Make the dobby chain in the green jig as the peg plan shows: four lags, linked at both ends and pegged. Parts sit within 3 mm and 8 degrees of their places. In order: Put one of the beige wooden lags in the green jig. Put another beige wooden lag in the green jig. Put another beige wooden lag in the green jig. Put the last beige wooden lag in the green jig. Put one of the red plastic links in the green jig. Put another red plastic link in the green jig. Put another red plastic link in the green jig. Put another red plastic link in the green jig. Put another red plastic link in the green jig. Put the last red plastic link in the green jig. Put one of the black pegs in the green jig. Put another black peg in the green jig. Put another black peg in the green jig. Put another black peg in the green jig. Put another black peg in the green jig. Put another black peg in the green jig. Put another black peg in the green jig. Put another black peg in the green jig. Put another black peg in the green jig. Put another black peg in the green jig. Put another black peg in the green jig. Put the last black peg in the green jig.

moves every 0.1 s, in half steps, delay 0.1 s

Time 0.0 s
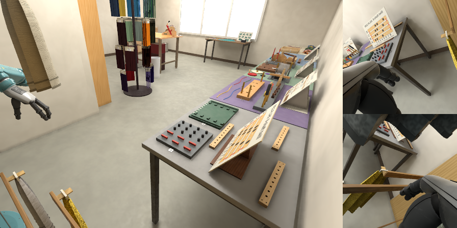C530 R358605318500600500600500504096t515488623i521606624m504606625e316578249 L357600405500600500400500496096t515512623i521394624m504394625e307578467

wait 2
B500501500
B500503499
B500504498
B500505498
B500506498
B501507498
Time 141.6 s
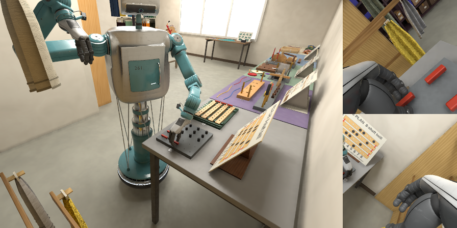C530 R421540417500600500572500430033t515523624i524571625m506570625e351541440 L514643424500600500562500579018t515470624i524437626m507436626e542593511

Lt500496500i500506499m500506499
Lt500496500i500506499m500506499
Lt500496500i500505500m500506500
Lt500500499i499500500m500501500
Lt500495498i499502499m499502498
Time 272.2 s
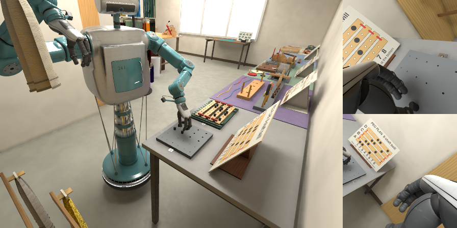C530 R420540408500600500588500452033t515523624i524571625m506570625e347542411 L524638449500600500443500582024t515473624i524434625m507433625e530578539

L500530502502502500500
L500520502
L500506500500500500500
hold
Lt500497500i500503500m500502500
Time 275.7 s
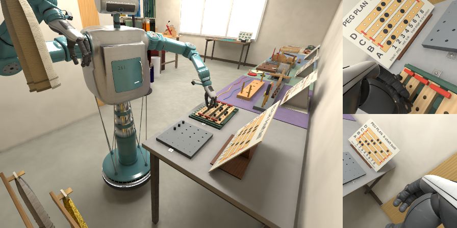C530 R420540408500600500588500452033t515523624i524571625m506570625e347541411 L574631508500600500444500583006t515464624i524444625m506442625e537555591

L520514524
L508520510
L502516502
L500506500
hold
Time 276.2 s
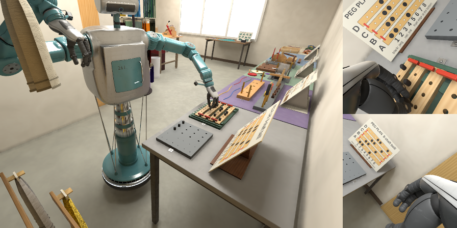C530 R420540408500600500588500452033t515523624i524571625m506570625e347541411 L577634511500600500443500583006t515464624i524444625m506442625e537556591

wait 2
L498502500498500500500
L498506498496500497500
L500508500
L500510500
L500512500
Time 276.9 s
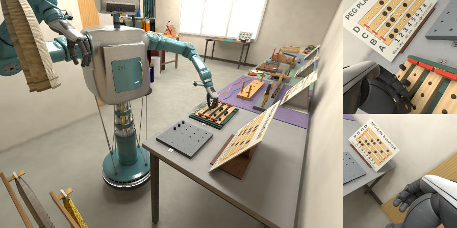C530 R420540408500600500588500452033t515523624i524571625m506570625e347541411 L577635511501600499444502583006t515464624i524444625m506442625e537556591

L500512500
L500512500
L500512500
L500512500
L500512500
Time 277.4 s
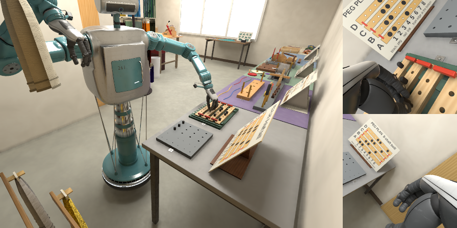C530 R420540408500600500588500452033t515523624i524571625m506570625e347541411 L577638511501600499444502583006t514464624i524444625m506442625e537558590

L500512500
L500512500e503498494
L500510500
L500506498
hold
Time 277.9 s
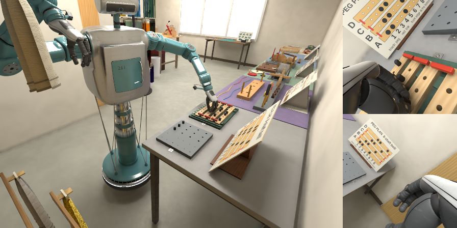C530 R420540408500600500588500452033t515523624i524571625m506570625e347541411 L577641511501600499444502583006t514465624i524444625m506442625e537558589

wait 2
Lt501494498i500503499m500503499
Lt500499500i500499500m500500501
Lt500501500m500499500
Lt500501500i500498500m500498500
Lt500502500i500498500m500497500
Lt500502500i500497500m500497500
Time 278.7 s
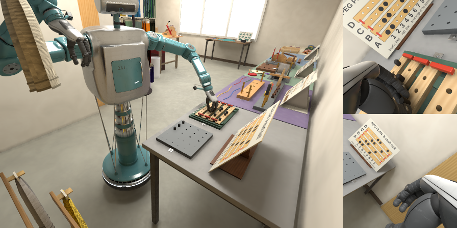C530 R420540408500600500588500452033t515523624i524571625m506570625e347541411 L577641511501600499444502583011t514467625i524442625m506440625e537558589

Lt501506500i500492500m500494500
Lt501504500
hold
hold
L500486500
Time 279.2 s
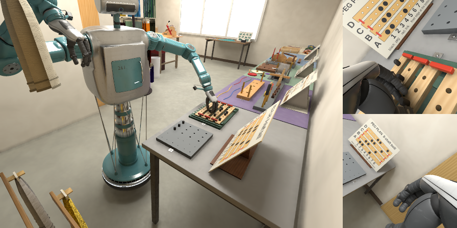C530 R420540408500600500588500452033t515523624i524571625m506570625e347541411 L577642511501600499444502583022t515472624i524434625m506435625e537558589

L498462500
L491456494t500501500i500499500m500499500
L478472484
L459492468m500499500
L439500455t500501500
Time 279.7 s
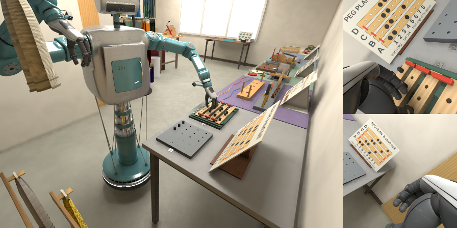C530 R420540408500600500588500452033t515523624i524571625m506570625e347541411 L572634507501600499443502582024t515472624i524433625m506434625e537556590

L425502444
L417504440502500502500
L414504438
L414504436
L416504436e503532448
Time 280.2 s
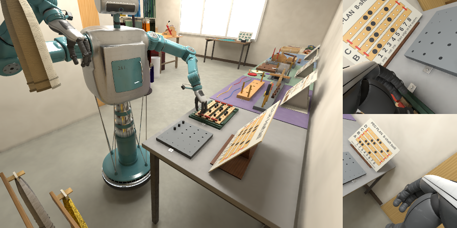C530 R420540408500600500588500452033t515523624i524571625m506570625e347541411 L550635491500600499443500582024t515473624i524433625m506433625e538565582

L416504438
L419504441
L426504446
L441502457
L460502473
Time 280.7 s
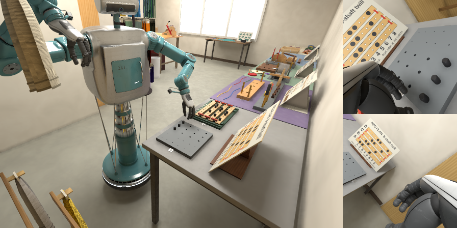C530 R420540408500600500588500452033t515523624i524571625m506570625e347542411 L532636478500600499443500582024t515473624i524433625m506433625e537572569

L480502486
L493500495
hold
L500500500
hold
L500508500
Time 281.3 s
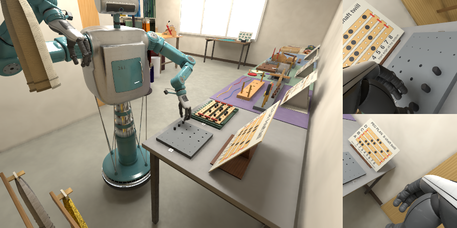C530 R420540408500600500588500452033t515523624i524571625m506570625e347542411 L527636475500600499444500583024t515473624i524433625m506433625e536575565

L500522500500498500500
L500532500
L500534502e495508495
L500526502
hold
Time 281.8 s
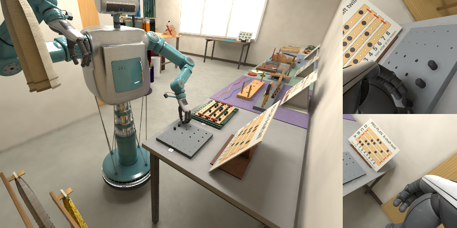C530 R420540408500600500588500452033t515523624i524571625m506570625e347541411 L528643475500600500443500582025t515473624i524433625m506433625e535577564

hold
hold
Lt500494500i500505500m500505500
hold
Li500505500m500505500
Lt500495500i500505500m500505500
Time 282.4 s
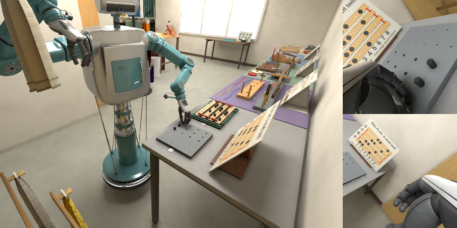C530 R420540408500600500588500452033t515523624i524571625m506570625e347541411 L527643475500600499443500582015t515468624i524438625m506438625e534577564

Lt500496500i500505500m500505500
Lt500495500i500505500m500506500
Lt500500499i500502500m500506500
Lt501495498i499502499m500502498
Lt501490496i499504498m500502497
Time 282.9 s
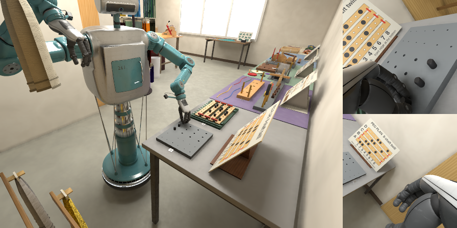C530 R420540408500600500588500452033t515523624i524571625m506570625e347541411 L528643475500600499443500582009t515467625i524442626m507444626e534577564

Lt501489497
L500490500t501491498
L500468500m499504499
L502448500
L503440505502500500500
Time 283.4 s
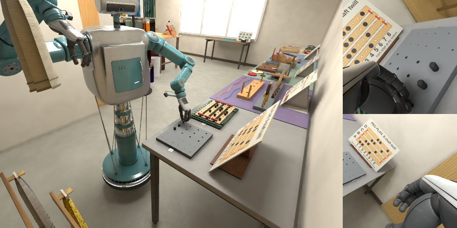C530 R420540408500600500588500452033t515523624i524571625m506570625e347541411 L527639475500600499443500582007t515464624i524442625m506442625e535576564

L513450517
L529474534
L547492553
L561500570
L569502581e500454581
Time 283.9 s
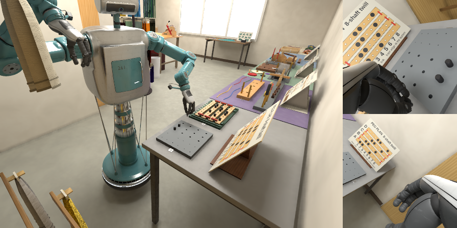C530 R420540408500600500588500452033t515523624i524571625m506570625e347541411 L535631484500600500443500582007t515464624i524442625m506443625e538569572

L570500584e496448579
L572500584e491450574
L572500584t501492497i498505498e486454569
L572500584e483458560
L572500584t501491497i499506498e483458552
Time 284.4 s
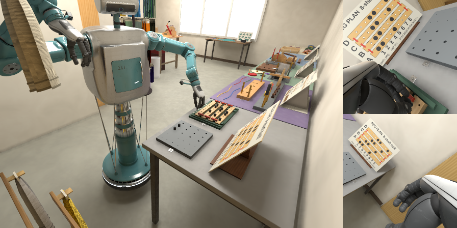C530 R420540408500600500588500452033t515523624i524571625m506570625e347541411 L556631508500600500443500582007t515464624i524442625m506443625e535555596

L572500584t501489497m500504498
L572500584
L572500584i498506498
L572500584
L570500584
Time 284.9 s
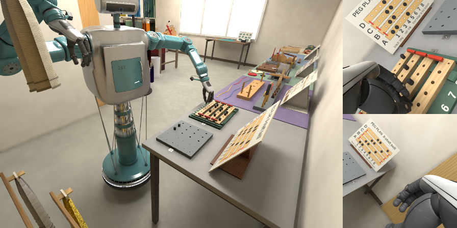C530 R420540408500600500588500452033t515523624i524571625m506570625e347541411 L574631529500600500443500582006t515464624i524442625m506443625e532548604

L569500581500500500500
L561500570
L547500553
L529508534
L513520517
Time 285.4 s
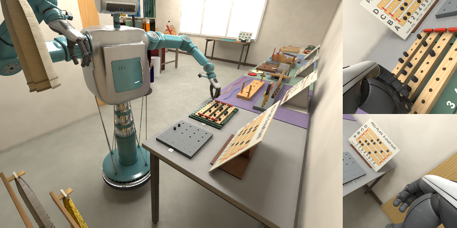C530 R420540408500600500588500452033t515523624i524571625m506570625e347541411 L590631547500600500443500582006t515464624i524442625m506443625e530546606

L505520507
hold
hold
hold
L498502498498500500500
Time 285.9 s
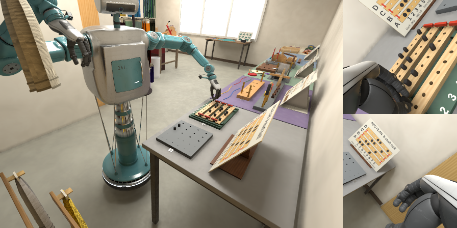C530 R420540408500600500588500452033t515523624i524571625m506570625e347541411 L591634548500600500443500582006t515464624i524442625m506443625e531547605

L498504500496500499500
L500508502
L500510502
L498512500
L500512500
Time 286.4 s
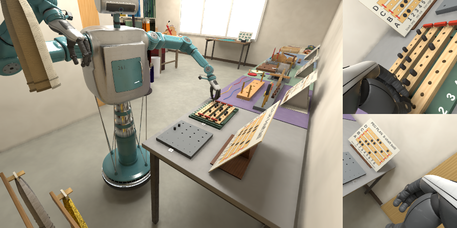C530 R420540408500600500588500452033t515523624i524571625m506570625e347541411 L590635548500600499443501582006t515464624i524442625m506443625e531548605

L500512500
L500512500
L500512500
L500512500
L500512500
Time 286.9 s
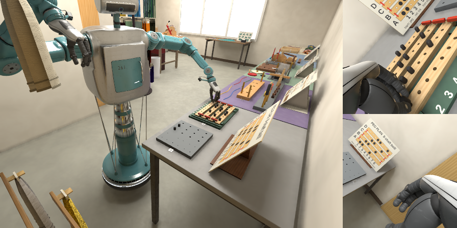C530 R420540408500600500588500452033t515523624i524571625m506570625e347541411 L590639548500600499443501582006t515464624i524442625m506443625e531550604

L500512500
L500510500
L500510500
L500508500t500490497i499507498
hold
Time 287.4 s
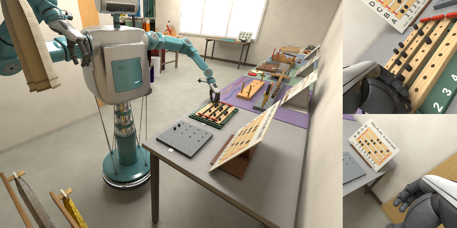C530 R420540408500600500588500452033t515523624i524571625m506570625e347541411 L590641548500600499443501582006t515464624i524442625m506443625e531551603

hold
L500500500
hold
hold
hold
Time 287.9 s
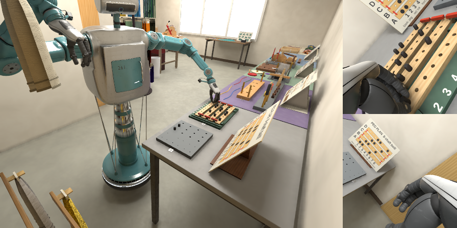C530 R420540408500600500588500452033t515523624i524571625m506570625e347541411 L590641548500600499443501582006t514464624i524443625m506443625e531551603

Lt501490497i499505498m500503499
Lt500496498i499502499m500502499
Lt500501500i500499500m500500499
Lt500501500i500499500m500499500
Lt500501500i500498500m500498500
Lt500502500i500498500m500497500
Lt500504500i500496500m500496500
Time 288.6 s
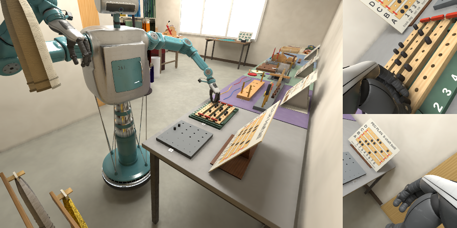C530 R420540408500600500588500452033t515523624i524571625m506570625e347541411 L590641548500600499443501582011t514466624i524440625m506441625e531551603

Lt501506500i500494500m500493500
hold
hold
hold
L500484498
